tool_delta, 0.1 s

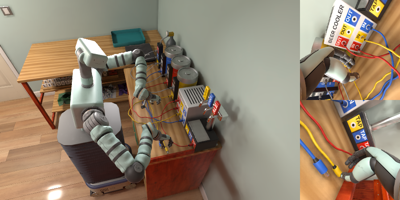R 98 1068 610, 14 94 -29, 96 -6 28, 20, tips 13 23 104, 20 56 105, 5 56 105. L 28 961 889, -1 95 32, -98 6 -21, 21, tips 13 -23 104, 20 -56 105, 5 -56 105. Base. Camera 1114, -1 72 69, 100 1 0

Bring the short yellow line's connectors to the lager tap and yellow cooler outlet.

R508499522499500499501t500500500i500500499m500501500 L500500500500500500499t500500500m500500500
